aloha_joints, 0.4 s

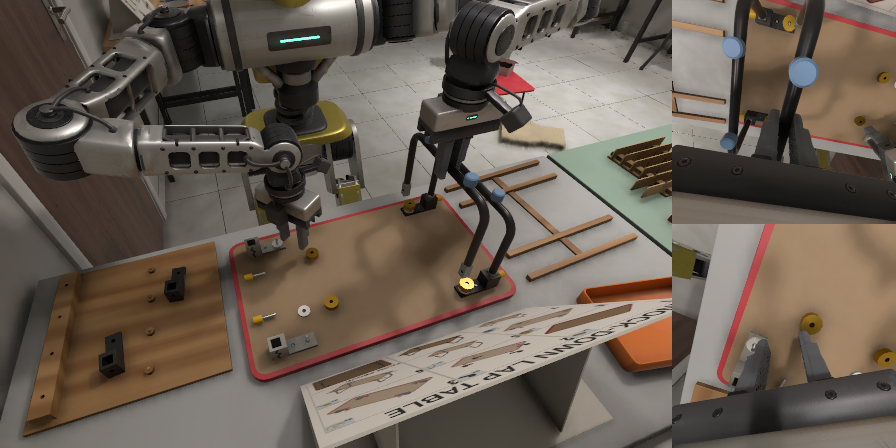R joints 86 33 -103 122 79 -79 -41, 327 -83 56, 0 0 -100, 74 67 0, 34. L joints 108 47 -96 113 -76 92 -112, 396 176 217, 0 0 -100, 6 -100 0, 13. Torso joints 371. Base. Camera 813 -124 591, -67 17 -72, 27 96 -2
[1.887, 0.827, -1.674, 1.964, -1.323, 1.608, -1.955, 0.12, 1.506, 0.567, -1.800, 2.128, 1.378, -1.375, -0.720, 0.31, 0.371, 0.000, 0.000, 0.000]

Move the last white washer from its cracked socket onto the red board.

[1.886, 0.827, -1.674, 1.964, -1.323, 1.608, -1.954, 0.00, 1.459, 0.691, -1.775, 2.252, 1.328, -1.413, -0.124, 0.31, 0.371, 0.000, 0.000, 0.000]
